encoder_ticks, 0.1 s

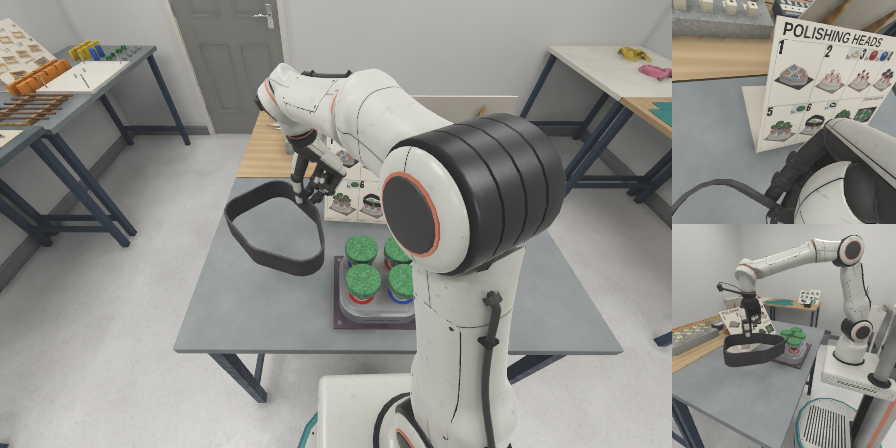R joints -25 15 93 -39 82 60, 578 221 189, -22 30 -93, 56 -74 -37, 1, tips 21 53 176, 34 74 178, 8 76 177, -14 60 80, -31 59 73. Torso joints 528. Base. Camera 20 156 713, 66 -2 -75, -3 -100 0
1759,2219,3102,1599,2986,2735,1,21,53,176,34,74,178,8,76,177,-14,60,80,-31,59,73,528,0,0,2048

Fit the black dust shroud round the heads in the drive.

1795,2172,3134,1619,2967,2593,0,24,76,168,31,62,173,8,67,173,-14,61,80,-30,59,73,528,0,0,2048
